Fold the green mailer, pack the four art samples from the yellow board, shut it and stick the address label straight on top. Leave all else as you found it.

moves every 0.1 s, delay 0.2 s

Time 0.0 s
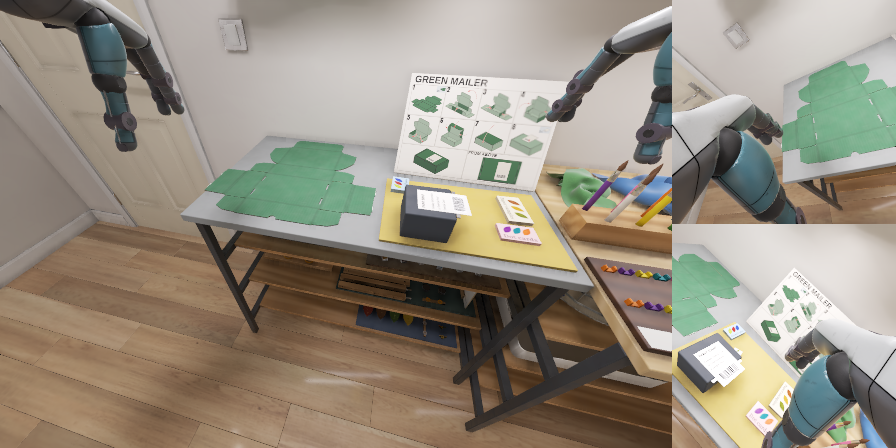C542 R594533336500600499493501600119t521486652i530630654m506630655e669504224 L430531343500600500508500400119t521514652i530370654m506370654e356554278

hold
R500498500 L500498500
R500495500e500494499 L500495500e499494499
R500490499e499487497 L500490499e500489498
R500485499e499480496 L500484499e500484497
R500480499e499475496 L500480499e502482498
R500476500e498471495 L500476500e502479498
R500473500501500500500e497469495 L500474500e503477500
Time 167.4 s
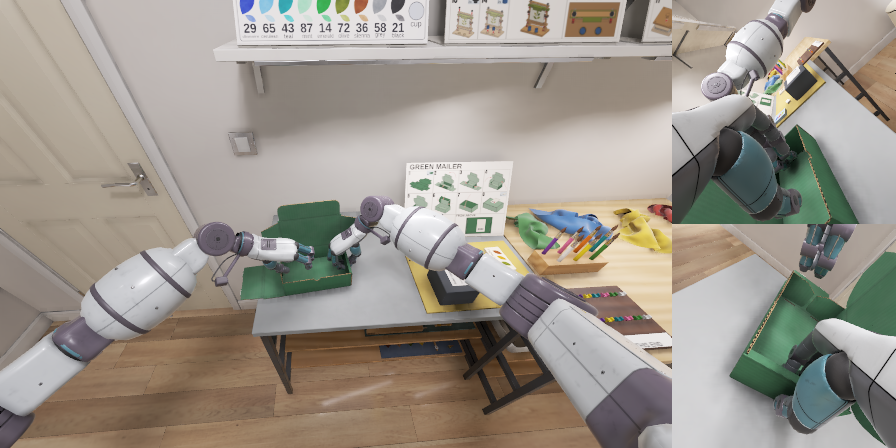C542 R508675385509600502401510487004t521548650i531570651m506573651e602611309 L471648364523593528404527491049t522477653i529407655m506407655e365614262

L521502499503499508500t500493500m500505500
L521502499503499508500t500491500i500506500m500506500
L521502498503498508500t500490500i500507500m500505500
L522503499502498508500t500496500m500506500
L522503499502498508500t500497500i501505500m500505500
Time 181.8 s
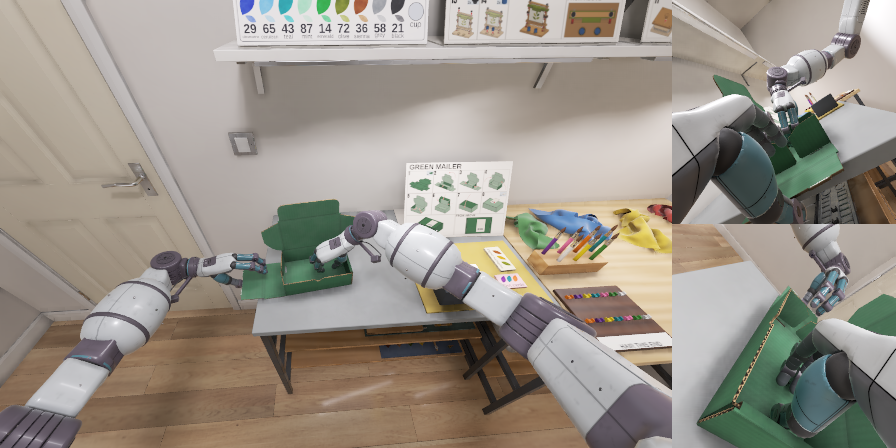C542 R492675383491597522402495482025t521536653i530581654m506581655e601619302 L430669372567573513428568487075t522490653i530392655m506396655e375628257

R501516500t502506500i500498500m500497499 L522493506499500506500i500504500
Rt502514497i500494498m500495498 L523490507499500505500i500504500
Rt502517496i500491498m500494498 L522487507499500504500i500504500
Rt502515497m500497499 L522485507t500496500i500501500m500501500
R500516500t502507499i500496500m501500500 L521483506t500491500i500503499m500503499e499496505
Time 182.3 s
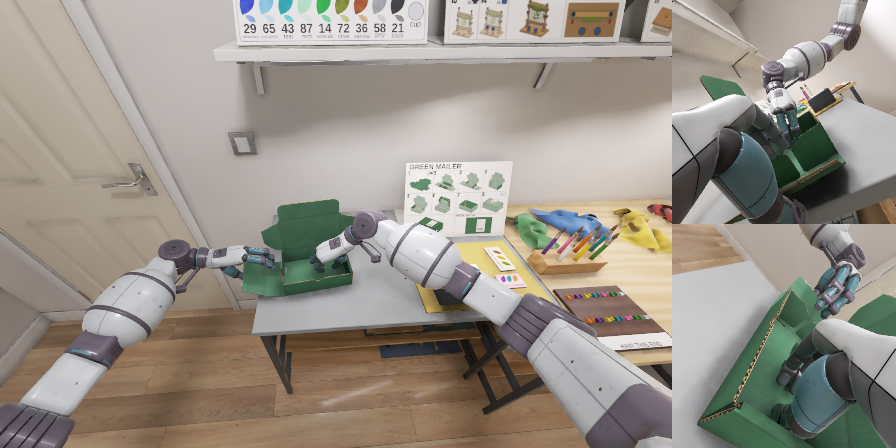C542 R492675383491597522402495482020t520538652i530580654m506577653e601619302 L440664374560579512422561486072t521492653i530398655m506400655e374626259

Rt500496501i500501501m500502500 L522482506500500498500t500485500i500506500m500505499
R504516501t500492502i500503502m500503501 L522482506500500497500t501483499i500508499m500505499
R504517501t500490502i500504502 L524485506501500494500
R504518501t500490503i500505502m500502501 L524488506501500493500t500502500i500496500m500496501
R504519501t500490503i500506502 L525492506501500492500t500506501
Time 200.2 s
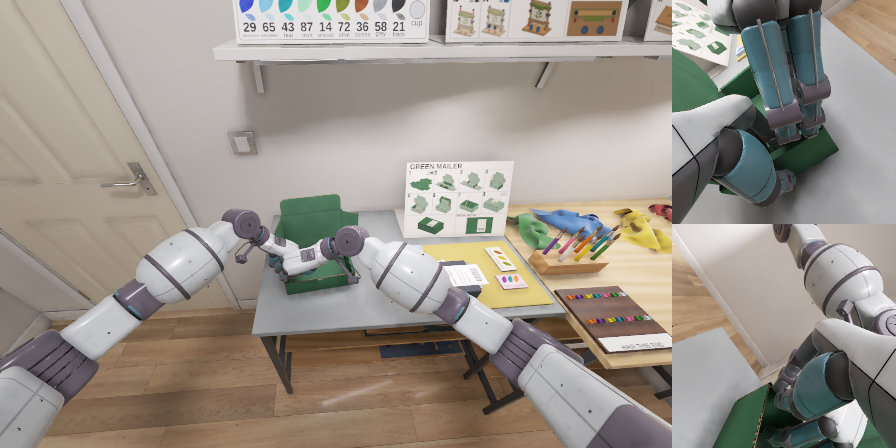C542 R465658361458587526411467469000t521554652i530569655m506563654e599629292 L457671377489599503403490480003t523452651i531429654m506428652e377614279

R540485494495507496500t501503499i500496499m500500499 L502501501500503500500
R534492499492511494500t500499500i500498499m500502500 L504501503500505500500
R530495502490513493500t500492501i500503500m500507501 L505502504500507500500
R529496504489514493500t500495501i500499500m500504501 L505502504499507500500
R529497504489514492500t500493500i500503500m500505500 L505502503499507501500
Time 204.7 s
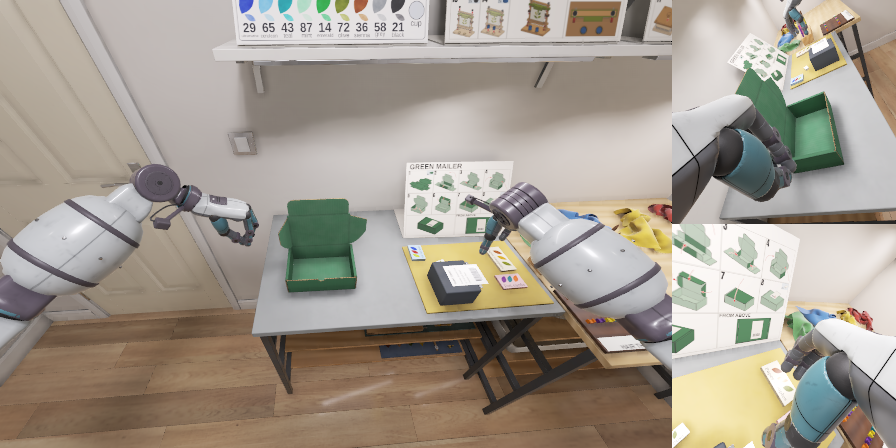C542 R627641382503600501581497559077t521509653i530607654m505606654e648605260 L434625370508600503408508461000t520447651i531436654m506437653e353597265

R536507506500519499500
R537507506500519499500
R536508506500519500500
R536507507500519500500 Lt501494499i500504499m500502500
R534506507500518500500 Lt503480493i499513495m500506497
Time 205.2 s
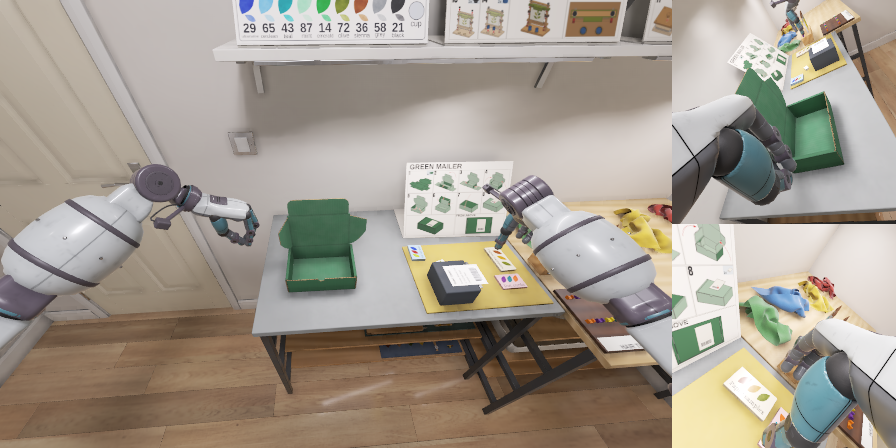C542 R645644385502600501596498528077t521509653i530607654m505606654e645607266 L434625370508600503408508461000t520450651i531435654m506436654e353597265

R522504504500512500500 Lt505468485i499522489m501510494
Lt504475488i498517491m501508495
R500501500500501499500 Lt503484492i500513494m501505497
Lt503491496i503508497m500503499
Lt501500499i498501500m499500500
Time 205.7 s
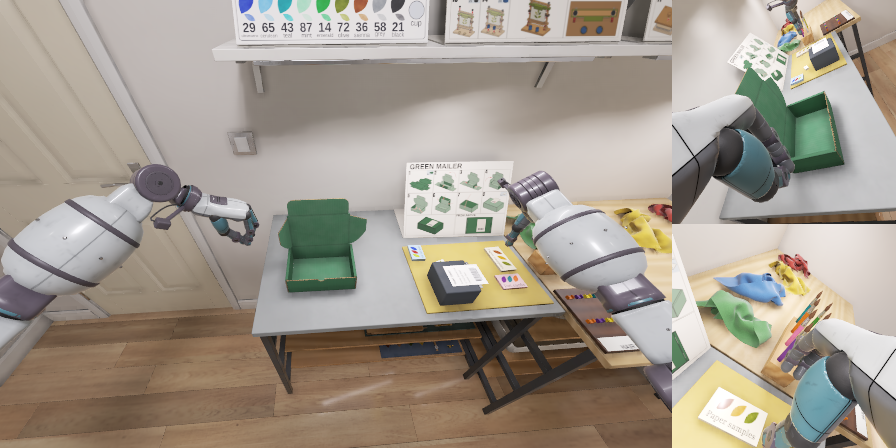C542 R655646386502600500599498511077t521509653i530607654m505606654e642608270 L434625370508600503408508461000t520444649i533438653m506437653e353597265

Lt500507501i499496501m499498501
R500500500 Lt500506501i499497501
R500499500 L501499499
L501498498t501500500i499501500
L500499498t500505502i499498501m500499501
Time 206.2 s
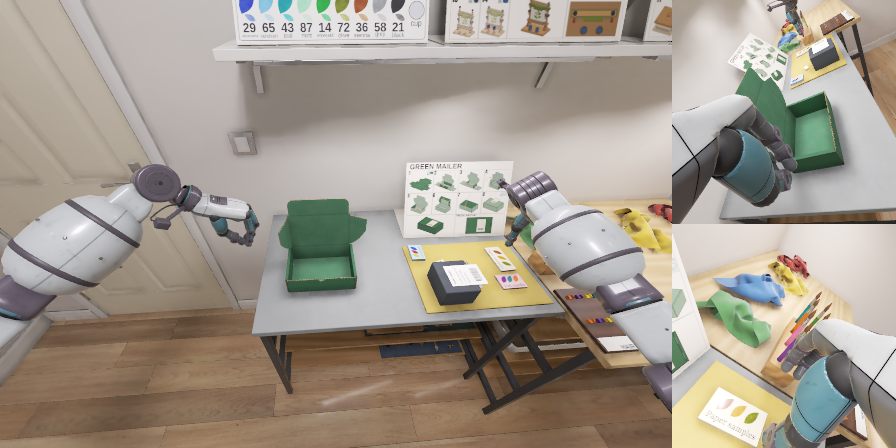C542 R655646386502600500599498511077t521509653i530607654m505606654e642608270 L434625370508600503408508461000t519451650i532434655m505435654e353597265

Lt501506502i499499500m500500501
R500500501 Lt501504502i499500500
Lt501500501
R500505503
R498520511e492504508 Lt500498500i500501500m501501499
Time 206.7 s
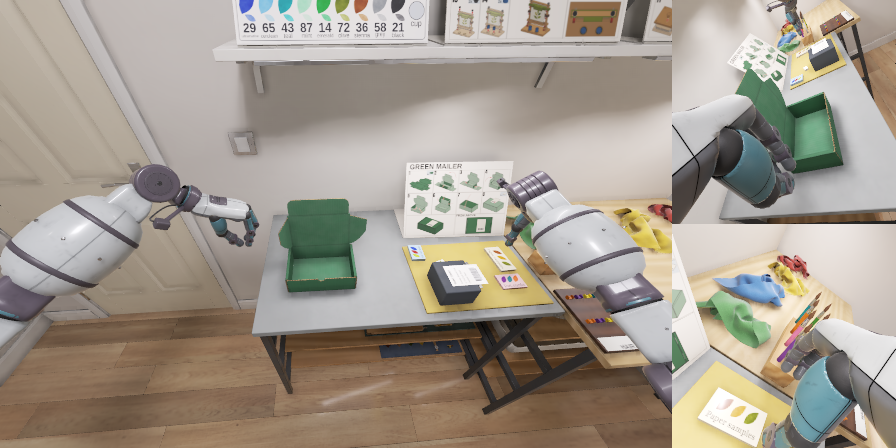C542 R655646387502600500599498511077t521509653i530607654m505606654e641608271 L434625369508600503408508461000t520455652i530434655m505435655e353597264

R496535519500500501500e485509514 Lt500497500
R495543520e482512514
R497544514e484513509 Lt501497501i499501500
R498542507e487513504 Lt501497501
R500537502e490511500 Lt501497500i499502499
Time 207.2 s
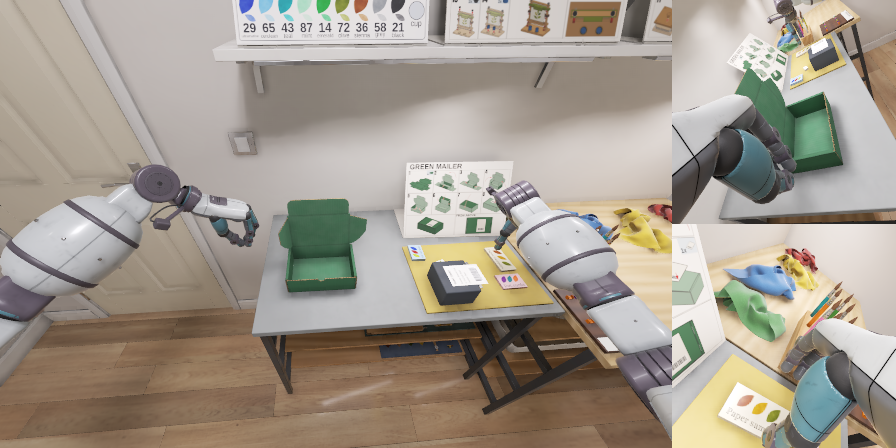C542 R653660393501600499599499511077t521509653i530607654m505606654e636611275 L434625369508600503408508461000t521452653i530435655m506436654e353597264

R500523499e495507499 Lt502485495i499511496m500505498
R500508500 Lt503478491i499516493m500507497
Lt502482493i500513495
Lt502491496i501508497m500502499
Lt501499499i501503499m500499501
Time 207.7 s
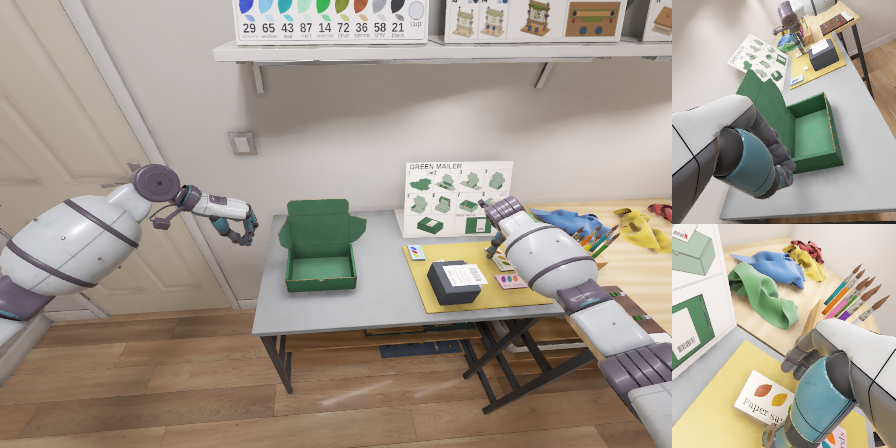C542 R653672394502600500599498511077t521509653i530607654m505606654e632615276 L434625370508600503408508461000t520448652i529436655m506439653e353597264

Lt501501500i500501500m500498501
hold
R500501500 Lt500499499
R500503500 Li500501499
R500504500
R499505500 Li500501499
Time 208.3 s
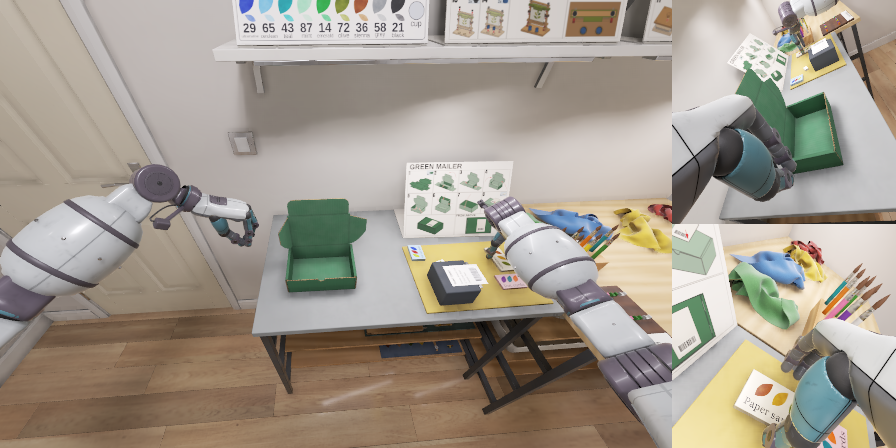C542 R653672394502600500599498511077t521509653i530607654m505606654e632615276 L434625370508600503408508461000t520451652i530436655m506437654e353597264

R499505500 Lt501498500
R499505499
R500505499
R500505500
Li500502500
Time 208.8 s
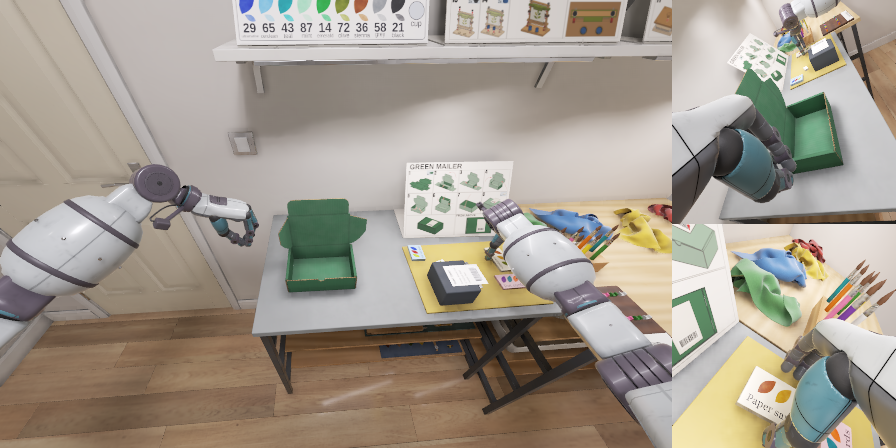C542 R653675394502600500599498511077t521509653i530607654m505606654e632616276 L434625369508600503408508461000t520450652i530435654m506437654e353597264

R500500500
hold
Lt501497500i499503499
hold
hold
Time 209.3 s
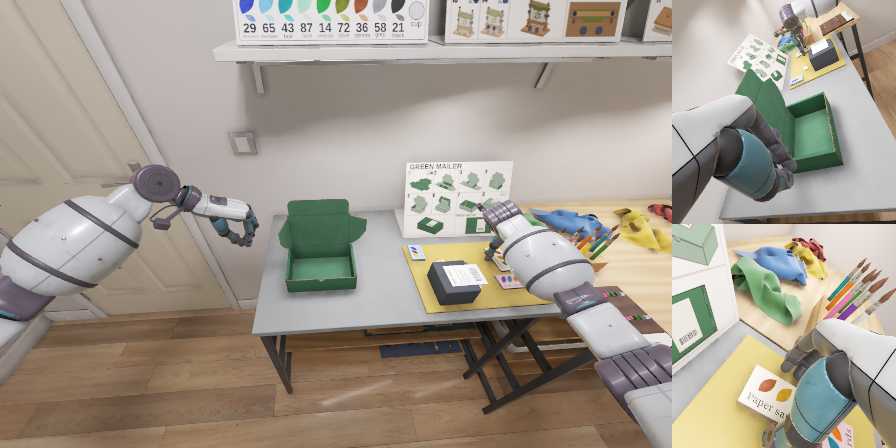C542 R653675394501600500599499511077t521509653i530607654m505606654e631616276 L434625369508600503408508461000t520450653i530436655m506437654e353597264

hold
hold
Lt501498499
Li500502499
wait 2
R500501500
Rt500503500i500498500m500498500
Rt500506500i500495500m500495500
Ri500495500
Ri500495500m500495500
Rt500505500i500495500m500495500
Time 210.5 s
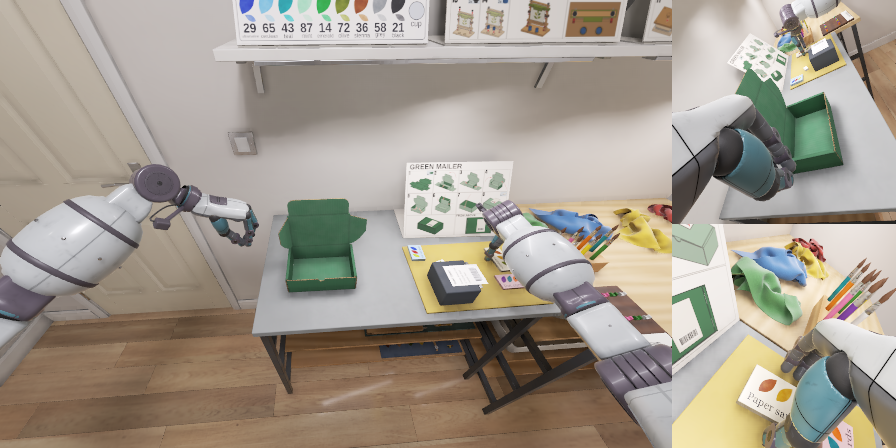C542 R653675394501600500599499511072t521511653i530604654m506603654e631616276 L434625370508600503408508461000t521450653i530436655m506437654e353597264

Ri500495500m500495500
Rt500505500i500495500m500495500
Rt500505500i500495500m500495500
Rt500505500i500495500m500495500
Rt500505500i500495500m500495500
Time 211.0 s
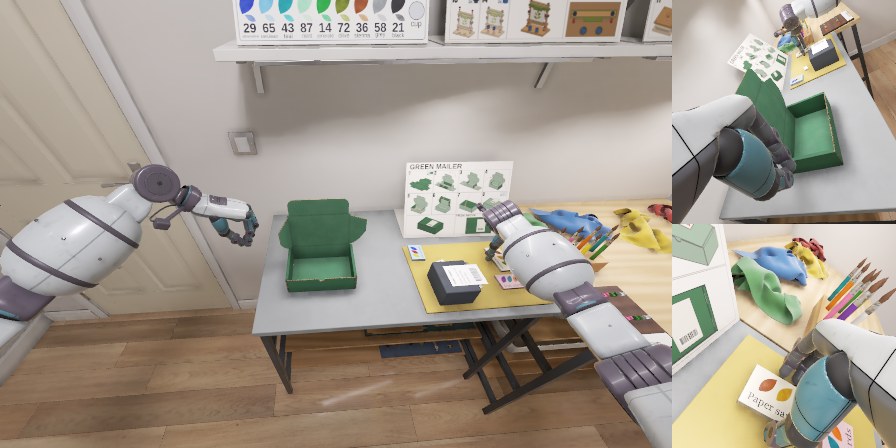C542 R653675394501600500599499511062t521514653i530596654m506596654e631616276 L434625370508600503408508461000t521450653i530436655m506437654e353597264

Rt500505500i500495500m500495500
Rt500501500i500495500m500495500
Rt500504500i500499500m500499500
Rt501510499i500497499m500499499
R500502500t501516499i500494499m500498499
Rt501517498i500493498m500496498
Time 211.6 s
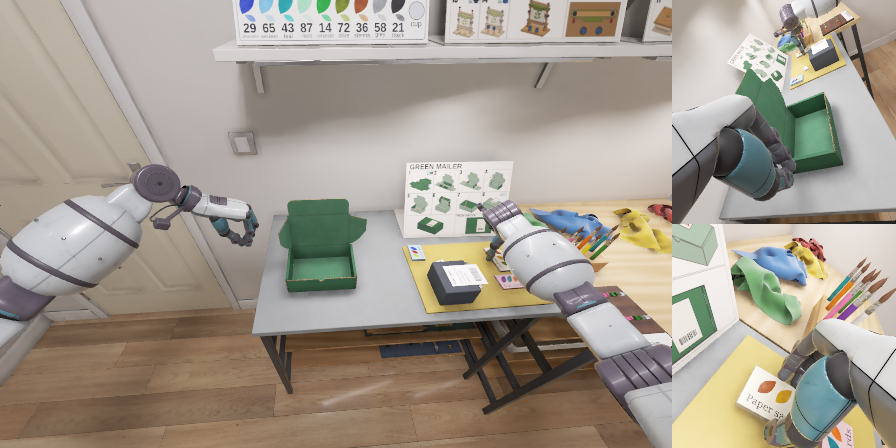C542 R653675394501600500599499511053t521517653i530590654m506591654e632616276 L434625370508600503408509461000t521450653i530436655m506437654e353597264

Rt501517499i500491499m500494499
R501501501t501516498
R501500501
Ri500491498
R500499500
hold
R500498500
R500498500
R500498500
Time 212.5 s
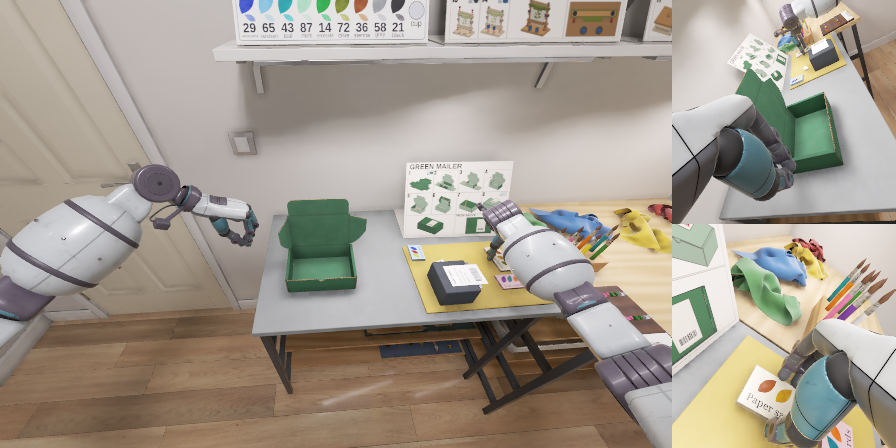C542 R653675394502600500599498511052t521518653i530590654m505591655e631616276 L434625369508600503408508461000t521450653i530436655m506437654e353597264

R500500500t500510499i500497500
R500501500t500511499i500494499m500495499
R500500500t501512499i500493499m500494499
Rt501513499i500492499m501493499
R500499500t501515498i500491498m501492498
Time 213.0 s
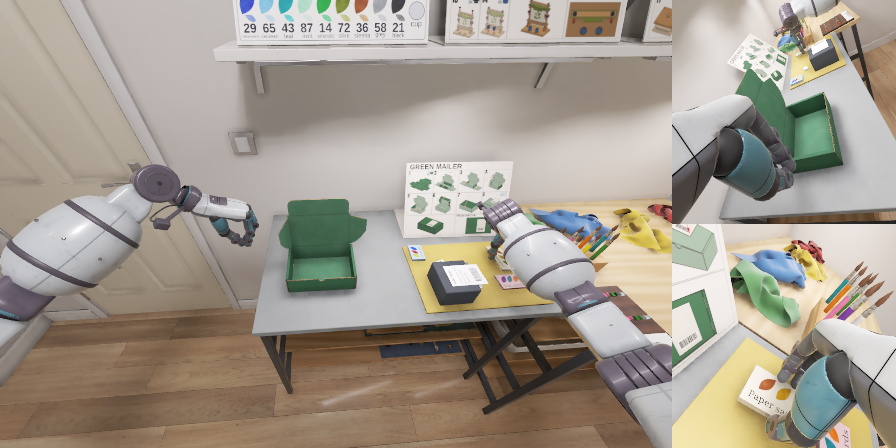C542 R653674394502600500599498511046t522522653i530587654m505590655e632616276 L434625370508600503408508461000t521450653i530436655m506437654e353597264

R500497500
R500492500
R500485500
R500474500
R500468500
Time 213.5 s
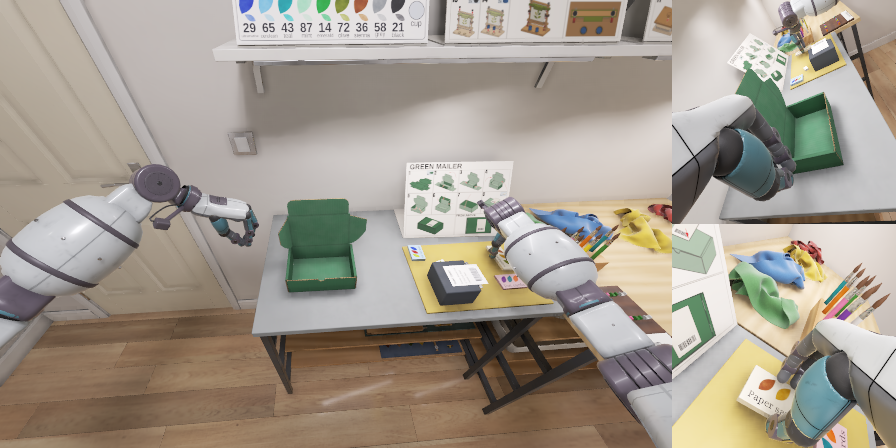C542 R653671394502600500599498511046t522522653i530586654m506589655e632615276 L434625369508600503408508461000t521450653i530436655m506437654e353596264

R501477500
R500492499
hold
hold
R499496500
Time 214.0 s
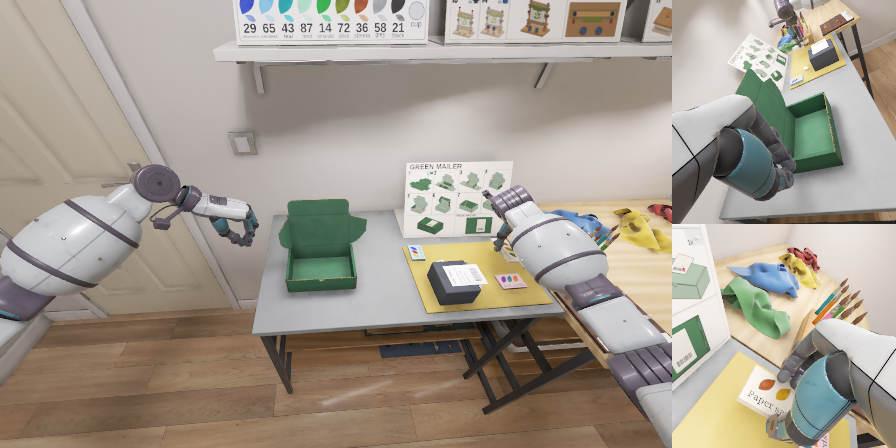C542 R653662394502600500599498511046t522522653i530586654m506589655e634613276 L434625369508600503408508461000t521450653i530436655m506437654e353597264

R492481499500499500500
R484466497500497500500e507491500
R476464495500493500500e510491496
R471474492499488500500e511494491
R467487490499484500500e511498486
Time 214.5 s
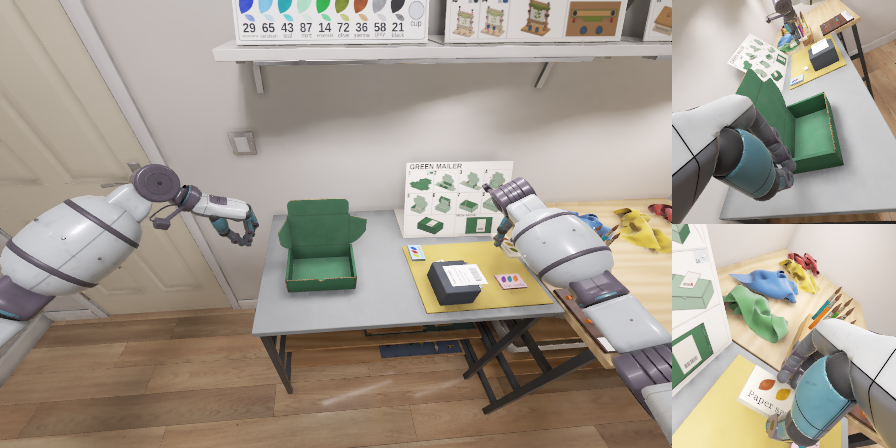C542 R647651394502600501599498515046t522522653i530586654m506589655e637610275 L434625370508600503408509461000t521450653i530436655m506437654e353596264

R464492490499481501500
R463495488499480501500
R462496488499479501500
R462497488500480501500
R463496489500480501500
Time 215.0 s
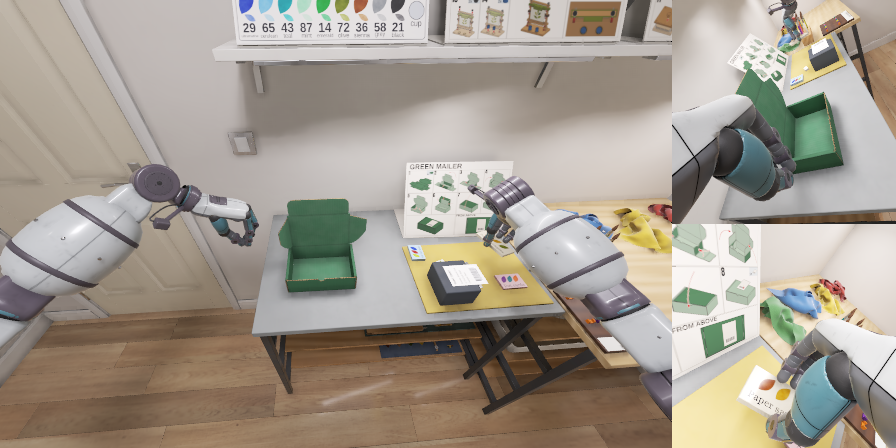C542 R629647388502600500589498546046t522522653i530586654m506589655e642610267 L434625369508600503408509461000t521450653i530436655m506437654e353597264

R462498489499480501500e510495487 Li500502499
R462498490499479501500
R462499490500479501500
R462500491500479501500
R463500491500480501500
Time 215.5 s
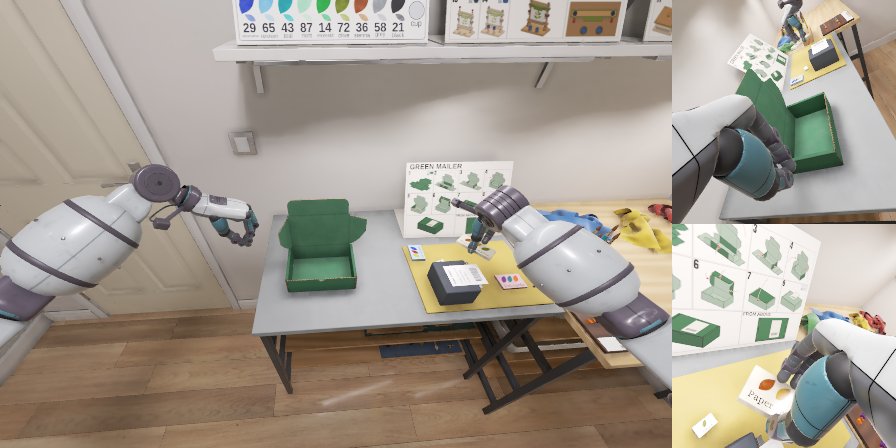C542 R612645383501600501570499571046t522522653i530586654m506589655e645608263 L434625369508600503408509461000t521450653i530435655m506437654e353597264

R463500491500480501500
R463500491500479501500e504495497
R462500492499479501500e504495499
R462500493499480501500e502496501
R462500494500480501500
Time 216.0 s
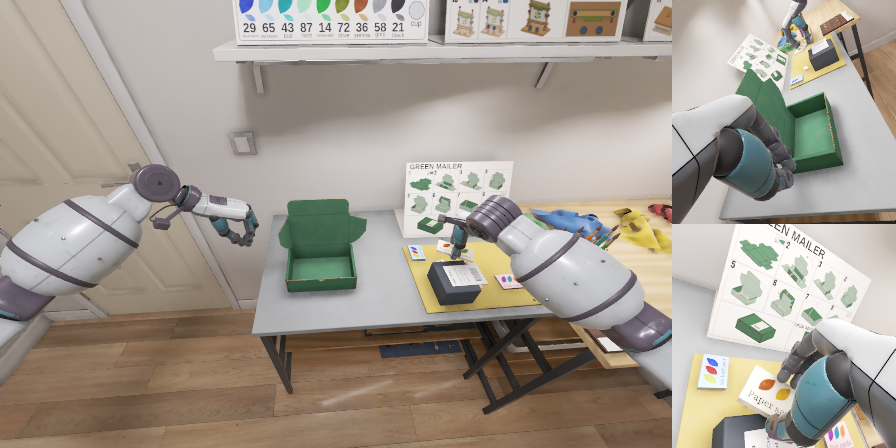C542 R592645379501600501537499593046t522522653i530586654m506589655e648606260 L434625369508600503408508461000t521450653i530435655m506437654e353597264

R462500495500479501500
R462501495500479501500
R462501496500480501500
R462500497500480501500
R462499497500479501500
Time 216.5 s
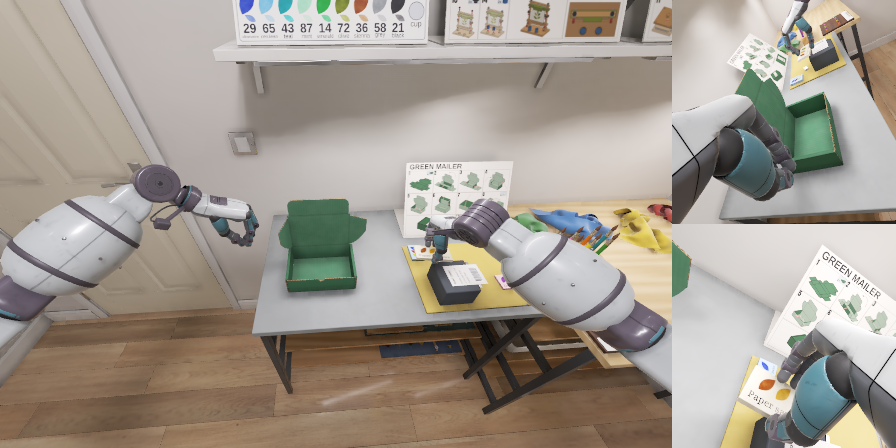C542 R573645376501600501503499600046t522522653i530586654m506589655e646607262 L434625370508600503408508461000t521450653i530435655m506437654e353597264

R463499497500479501500
R463500497500480501500
R462500498500480501500
R462500500500480501500
R463500501500480501500
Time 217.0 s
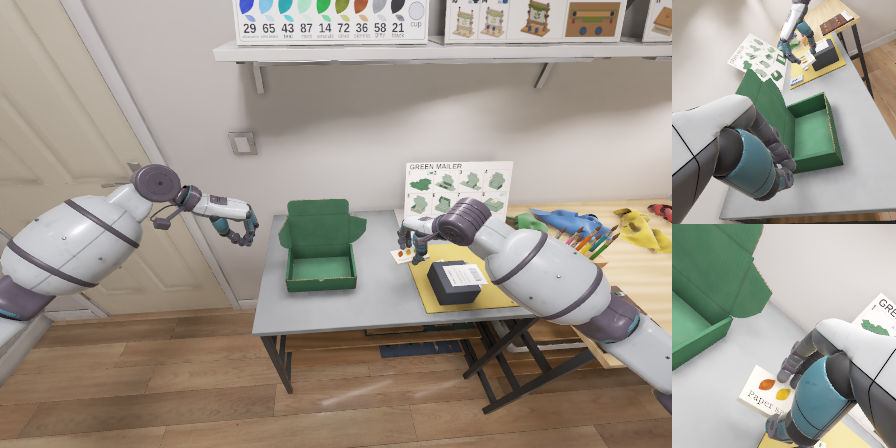C542 R553645375500600501468499595046t522522653i530586654m506589655e642609269 L434625370508600503408508461000t521450653i530435655m506437654e353597265

R463500502500480501500
R463500501499480500500
R462499502499480500500
R462499503500480500500
R462500503500480501500
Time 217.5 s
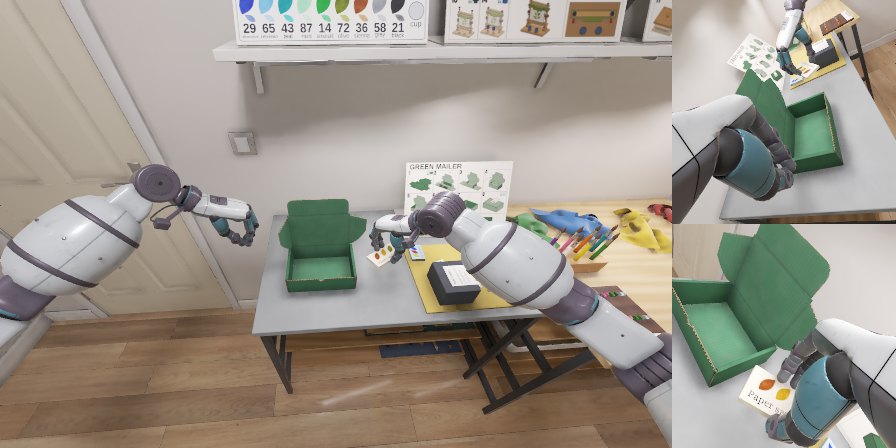C542 R534645375500600500437500577046t522522653i530586654m506589655e634611280 L434625370508600503408508461000t521450653i530435655m506437654e353597265

R463501503500480501500e480501525
R463501504500480501500
R463502504500480500500
R462502504500480500500
R463503505500480500500t502515498m500492498
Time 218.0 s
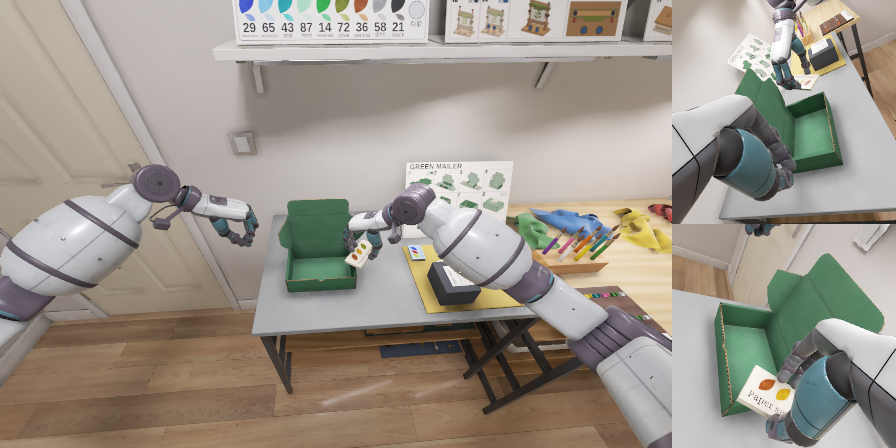C542 R515645376500600500413500550046t522522653i530586654m506589655e622611292 L434625369508600503408508461000t521450653i530435655m506437654e353596264

R462504505500480500500
R462503506500481500500
R463504506500481500500
R465505506500481500500
R469511505500483500500
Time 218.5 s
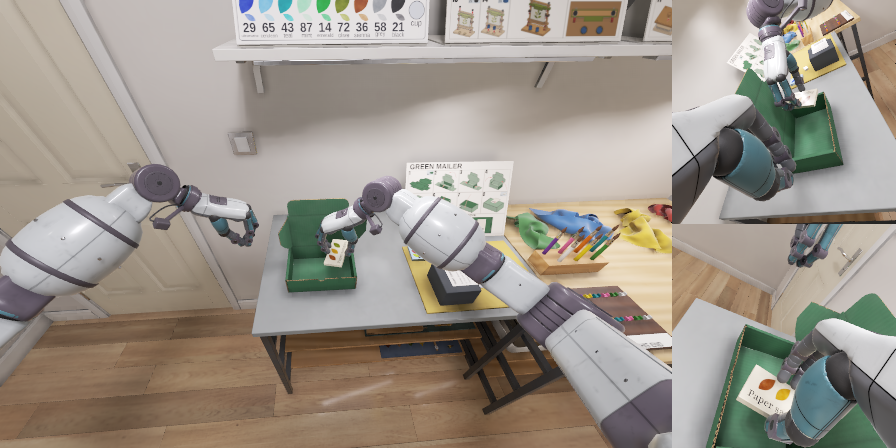C542 R496647379500600500401500517046t522522653i530586654m506589655e605612305 L434625369508600503408508461000t521450653i530435655m506437654e353596264

R474518504500487500500
R483529502500492500500
R491536501500495500500
R497542500
R499541501
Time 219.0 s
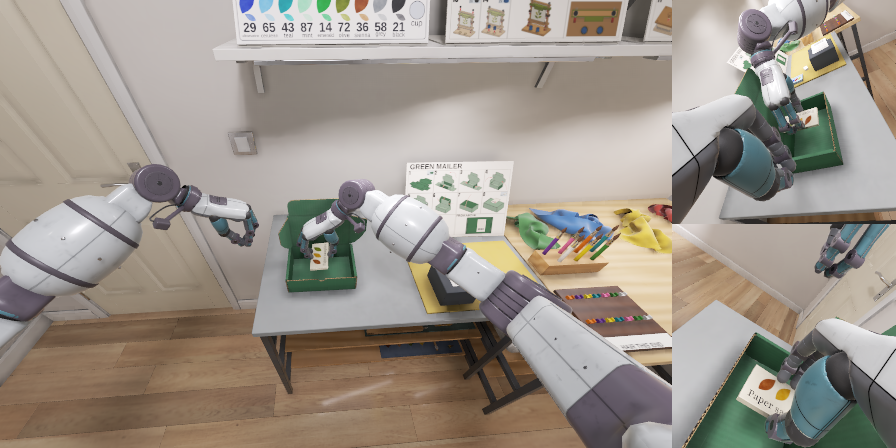C542 R484659380500600499400500496046t522522653i530586654m506589655e592614310 L434625369508600503408508461000t521450653i530435655m506437654e353596264

R500534500
R500523500t501511498i500493498m500495498
R501511500t500504500i500498500m500498500
Rt500499500i500501500m500501500
R500500500
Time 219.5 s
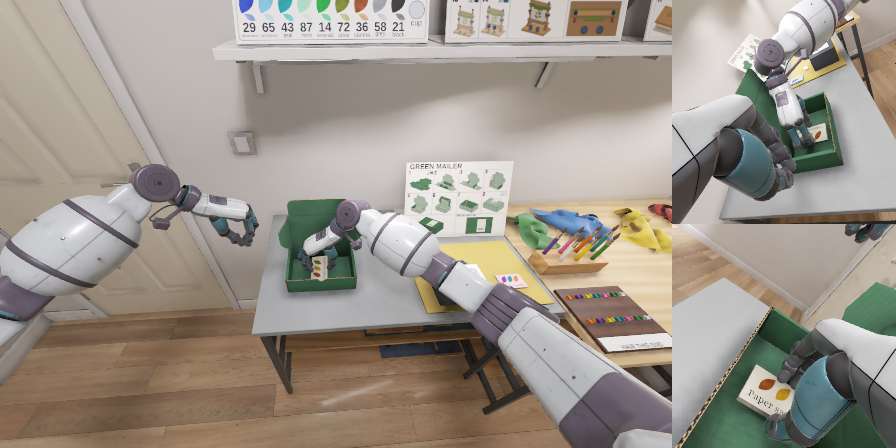C542 R484673380500600499400500495046t522521653i530586654m506589655e589619307 L434625369508600503408508461000t521450653i530435655m506437654e353596264

Rt500499500i500501500m500501500
Rt500499500i500502500m500502500
Rt500496500i500508500m500507499
Rt499493500i500511500m500510499
Rt499492500i500512500m500510499
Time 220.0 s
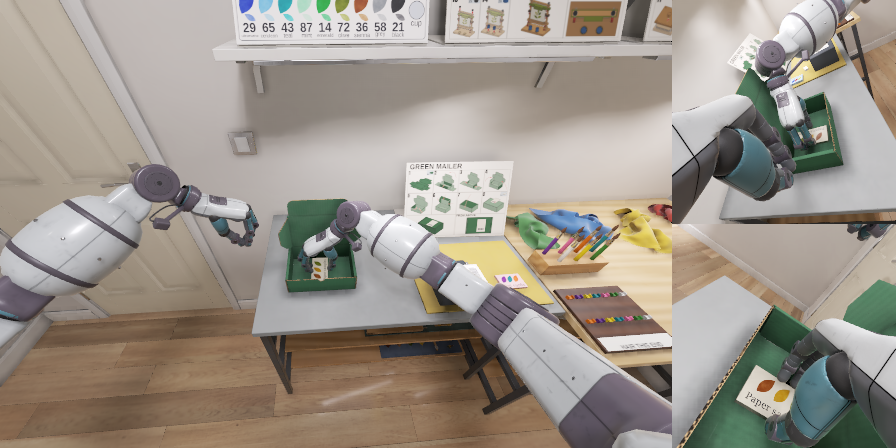C542 R484673380500600500400500495051t522520653i530590654m506592655e589619307 L434625369508600503408508461000t521450653i530435655m506437654e353596264

Rt499495500
Rt500499500
Rt500501500
R500499500
R500492500e503494503
R500481500
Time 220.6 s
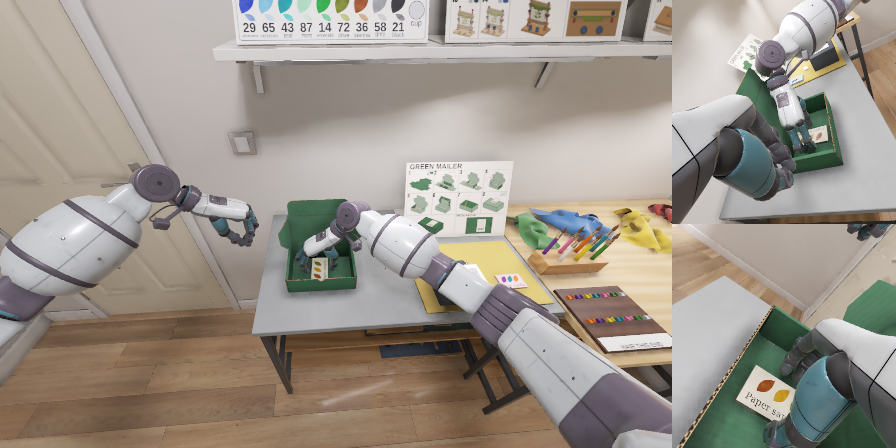C542 R484673380500600500400500495068t521514653i530601654m506602654e589619307 L434625369508600503408508461000t521450653i530435655m506437654e353596264

R500466500
R501458499
R506454499500501500500
R514459499500503500500
R528472498499507500500
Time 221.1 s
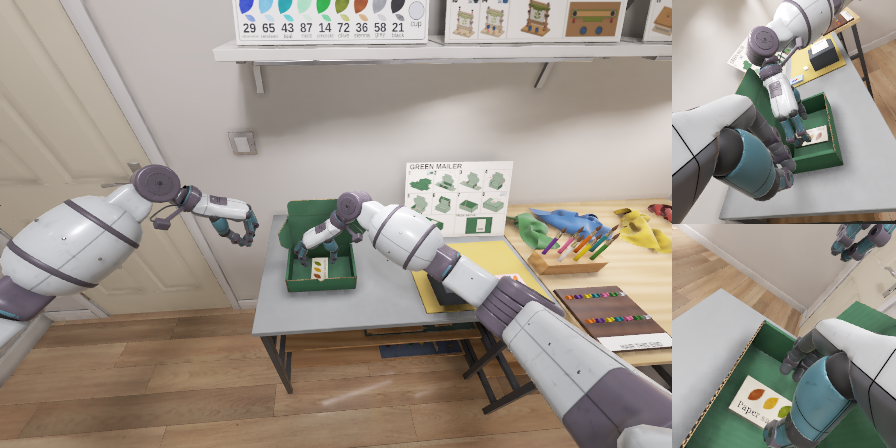C542 R484659381500600500400500495068t521514653i530601654m506602654e593613310 L434625370508600503408509461000t521450653i530435655m506437654e353597264

R540483497499510500500i500501500
R551494497499513500500
R555499496500514501500t500499500m500501500
R557500496500514501500
R556500495499514500500
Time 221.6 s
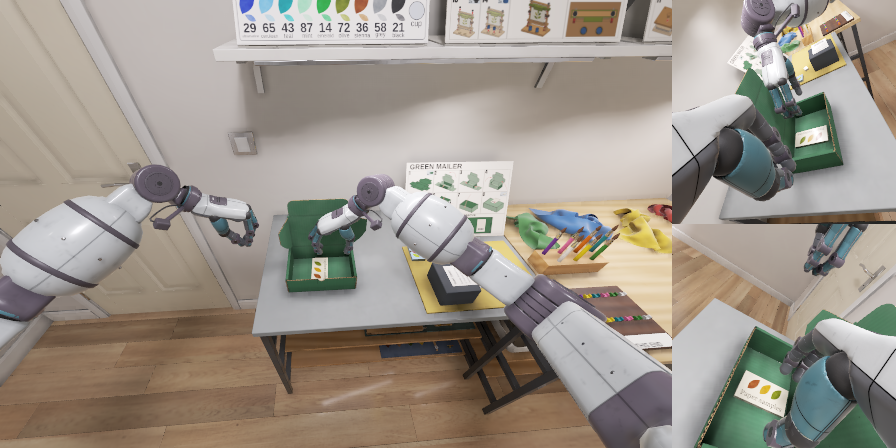C542 R502649380500600500401500511068t521514653i530602654m506602654e611611302 L434625370508600503408509461000t521450653i530435655m506437654e353597264

R556500496499515500500
R556501496500515500500t500499500i500501500m500501500e542488469
R556501497500514500500
R556500496500514500500
R556500496500514500500
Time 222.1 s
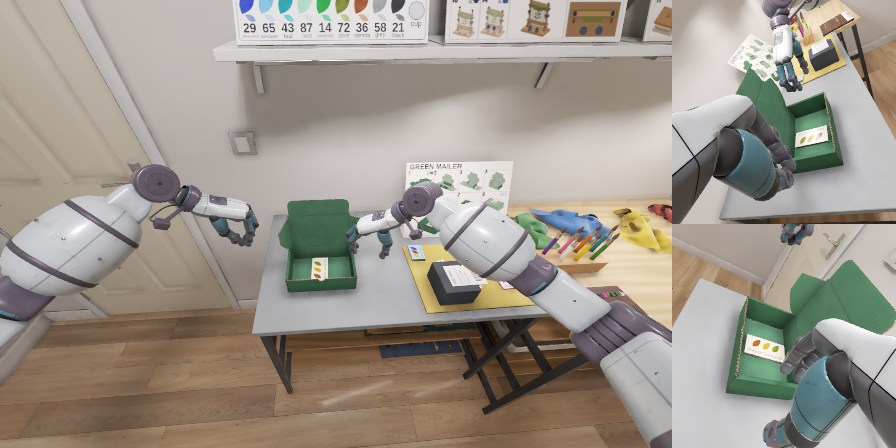C542 R531648377500600500407500537070t521513653i530603654m506603654e633606286 L434625369508600503408509461000t521450653i530435655m506437654e353597264

R557500496500515500500t500499500i500501500
R556500496499515500500
R556500496499514500500m500501500
R556501496500514499500
R557500497500514499500t500499500i500501500
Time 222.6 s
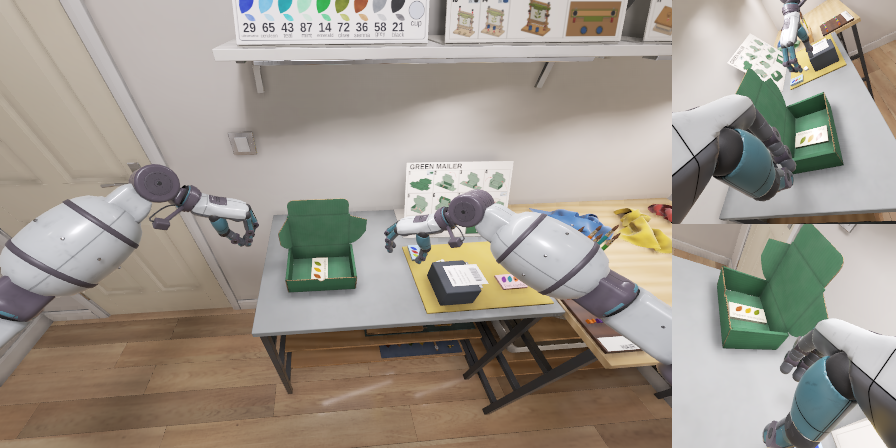C542 R560648375499600499419500559071t521512653i530604654m506604654e649597269 L434625369508600503408509461000t521450653i530435655m506437654e353597264

R557500497500514500500
R556500496500515500500m500501500
R556501496500515500500
R553500497500514500500
R535500498
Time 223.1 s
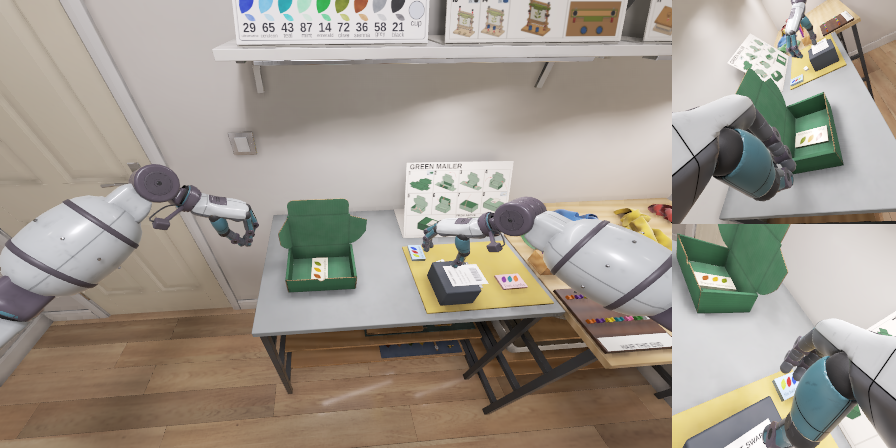C542 R588649374500600500437500578073t521511653i530604654m506605654e661584254 L434625369508600503408509461000t521450653i530435655m506437654e353597264

R513500499500503499500
hold
hold
R499500500500500500500
R512500499500503500500t500499500i500501500
